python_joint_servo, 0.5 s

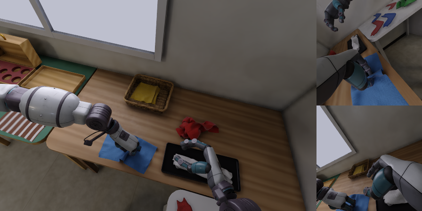R joints 107 77 -96 117 105 -11 42, 675 -217 200, 3 86 -52, 100 -3 0, 37, tips 21 29 153, 30 87 154, 6 86 154. L joints 103 43 -96 109 84 -43 -19, 626 10 21, 0 1 -100, -16 99 1, 10, tips 21 -40 153, 29 -71 155, 6 -69 155. Torso joints 409. Base. Camera 441 -191 777, 54 22 -81, 46 -89 7
right.servo_j([1.864, 1.351, -1.673, 2.050, 1.839, -0.189, 0.730])
right.gripper.move(0.037)
right.move_thumb(0.021, 0.029, 0.153)
right.move_index(0.030, 0.087, 0.154)
right.move_middle(0.006, 0.086, 0.154)
left.servo_j([1.804, 0.750, -1.669, 1.896, 1.473, -0.755, -0.325])
left.gripper.move(0.010)
left.move_thumb(0.021, -0.040, 0.153)
left.move_index(0.029, -0.071, 0.155)
left.move_middle(0.006, -0.069, 0.155)
torso.move(0.409)
base.move(0.000, 0.000, 0.000)

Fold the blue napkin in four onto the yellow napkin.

right.servo_j([1.864, 1.349, -1.673, 2.048, 1.841, -0.190, 0.729])
right.move_thumb(0.022, 0.029, 0.153)
right.move_middle(0.006, 0.087, 0.154)
left.servo_j([1.798, 0.750, -1.670, 1.894, 1.472, -0.749, -0.329])
left.gripper.move(0.000)
left.move_thumb(0.021, -0.043, 0.153)
left.move_index(0.029, -0.061, 0.155)
left.move_middle(0.005, -0.064, 0.154)
